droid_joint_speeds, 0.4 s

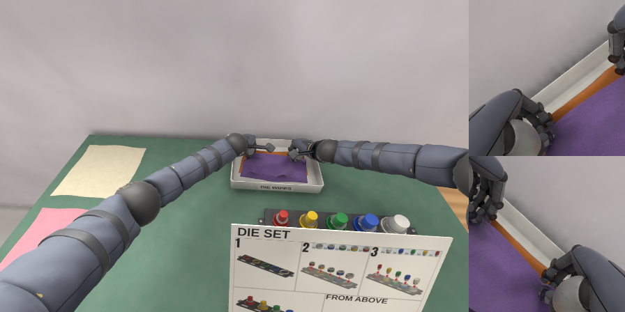R joints 78 39 -115 74 37 -21 72, 671 -230 41, 13 10 -99, 97 17 15, 0, tips 15 44 122, 22 57 125, 4 54 124, -13 55 122, -28 56 109. L joints 55 -1 -67 49 23 -43 48, 691 -68 43, 11 -15 -98, -97 21 -14, 0, tips 16 -46 122, 23 -59 126, 4 -56 125, -12 -53 120, -27 -56 109. Torso joints 803. Base. Head 0 48. Camera 129 0 663, 67 0 -74, 0 -100 0

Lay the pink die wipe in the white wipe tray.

[0.02, -0.04, -0.03, -0.06, 0.07, 0.03, -0.04, 0.80, -0.001, -0.019, -0.001, 0.000, 0.016, 0.000, 0.000, 0.016, 0.000, 0.000, 0.015, 0.000, 0.001, 0.016, 0.000, 0.03, -0.04, 0.01, -0.11, 0.04, 0.05, -0.05, 0.80, 0.000, 0.019, 0.000, -0.002, -0.019, 0.000, 0.000, -0.016, 0.000, 0.001, -0.023, 0.002, 0.001, -0.022, 0.000, 0.000, 0.000, 0.000, 0.000, 0.00, 0.00]
